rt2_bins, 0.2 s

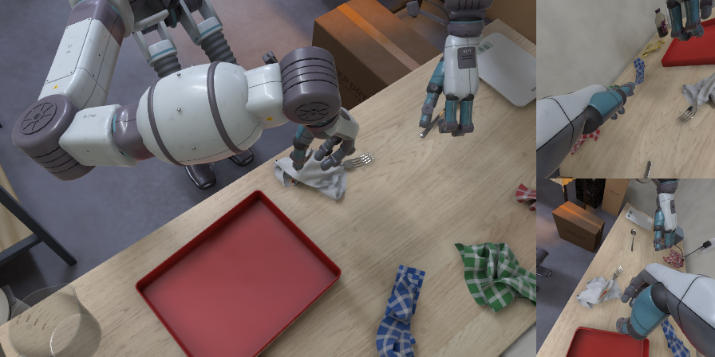R 731 -126 1046, -5 -32 -95, 15 94 -32, 34, tips 21 31 153, 30 85 154, 6 85 154. L 772 195 996, 1 0 -100, -87 49 -1, 0, tips 83 -118 98, 33 -101 130, 7 -105 138. Base. Camera 1069 -467 1790, -41 29 -87, 58 82 0

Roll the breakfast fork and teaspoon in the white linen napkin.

0 112 149 122 127 129 113 182 128 128 128 128 128 128 128 128 128 128 128 128 128 128 128 255 128 128 128 128 128 128 128 128 128 128 128 128
